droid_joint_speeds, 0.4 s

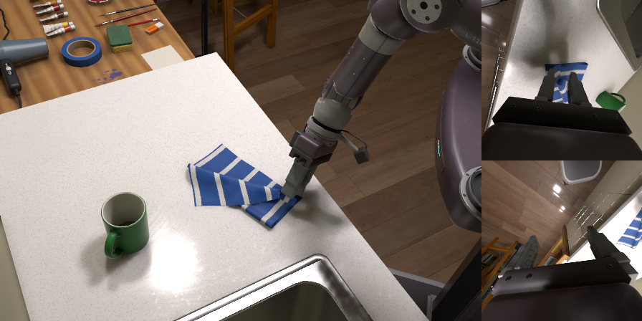R joints 12 0 -1 127 0 53 -12, 327 -244 279, 0 0 -100, 0 100 0, 94. L joints -28 19 54 91 -63 34 61, 394 141 37, 21 45 -87, 36 79 50, 28. Torso joints 807. Camera 352 793 857, 15 -64 -76, -96 -29 5

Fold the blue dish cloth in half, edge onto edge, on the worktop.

[0.00, 0.01, 0.00, -0.01, 0.00, 0.00, 0.00, 0.00, 0.35, 0.12, -0.56, 0.00, 0.68, -0.01, -0.87, 0.50, 0.000]
